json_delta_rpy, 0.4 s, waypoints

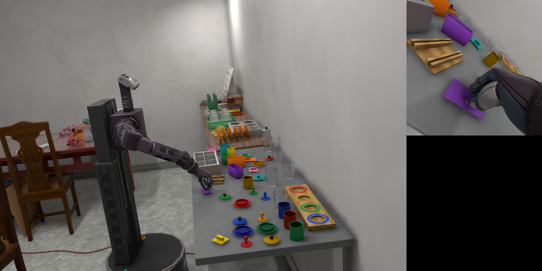R 506 -327 26, 3 1 -100, 98 18 3, 7, tips 12 28 105, 20 47 106, 5 49 105, -8 34 53, -18 33 49. Base. Camera 767 -2028 752, -14 96 -25, 99 11 -11

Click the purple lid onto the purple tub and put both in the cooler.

{"arm": {"position": {"x": 13.1, "y": 17.2, "z": 60.8}, "rotation": {"roll": -0.6, "pitch": -0.1, "yaw": 0.0}, "grip": 0.00, "thumb": {"thumb_x": 2.7, "thumb_y": 16.7, "thumb_z": -5.7}, "index": {"index_x": -1.9, "index_y": -9.8, "index_z": -2.9}, "middle": {"middle_x": -0.5, "middle_y": -6.4, "middle_z": -2.7}, "ring": {"ring_x": 0.0, "ring_y": 0.0, "ring_z": -2.0}, "little": {"little_x": 0.5, "little_y": 0.0, "little_z": -3.1}}, "base": {"forward": 0.2, "left": 0.0, "turn_left": 0.0}}
